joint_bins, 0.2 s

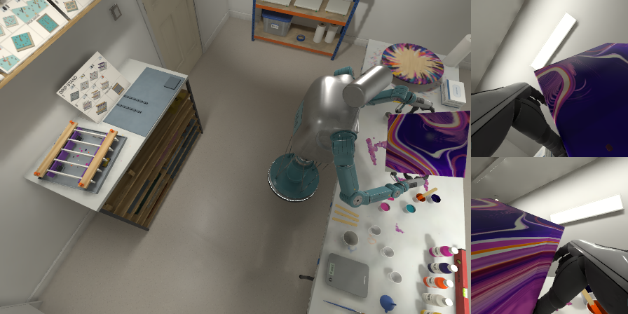R joints 33 36 -43 81 5 8 88, 606 -143 156, 41 81 -42, 85 -17 50, 62, tips 15 -8 123, 16 95 126, 6 43 74. L joints 41 14 -24 127 -2 -91 17, 553 162 340, 53 10 -84, -84 15 -52, 71, tips 15 18 119, 15 -94 126, 6 -43 74. Torso joints 322. Base. Camera -312 -871 1430, -12 43 -89, 98 22 -3

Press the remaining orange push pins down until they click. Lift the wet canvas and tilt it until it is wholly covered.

128 128 128 128 128 128 128 164 128 128 128 128 128 128 128 128 128 128 128 128 128 128 128 128 187 128 128 128 129 128 129 128 128 128 128 128 128 128
